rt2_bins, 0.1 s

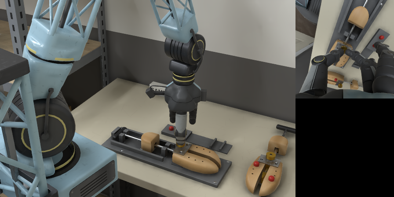R 459 -104 93, -1 0 -100, 85 52 -1, 2, tips 0 -14 176, 30 95 176, 0 11 178, -30 95 176. Camera -390 -672 795, 67 55 -49, 63 -78 -1

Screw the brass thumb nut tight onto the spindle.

0 128 128 128 127 128 90 255 128 128 128 128 128 128 128 128 128 128 128 128
